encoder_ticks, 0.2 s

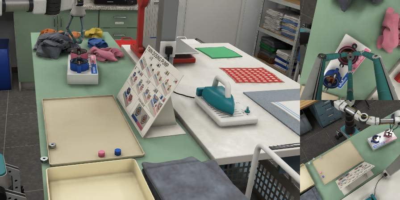R joints 88 -8 -80 41 -100 95 -119, 614 166 160, -1 0 -100, 98 -22 -1, 21, tips 0 -15 199, 15 9 199, -15 9 200. Torso joints 414. Base. Camera 61 -1924 752, 41 82 -40, 91 -42 7
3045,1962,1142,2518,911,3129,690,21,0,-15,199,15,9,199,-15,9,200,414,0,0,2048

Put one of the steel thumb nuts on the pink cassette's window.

3044,1889,1134,2395,904,3100,526,6,0,-8,197,2,3,195,-1,2,195,414,0,0,2048
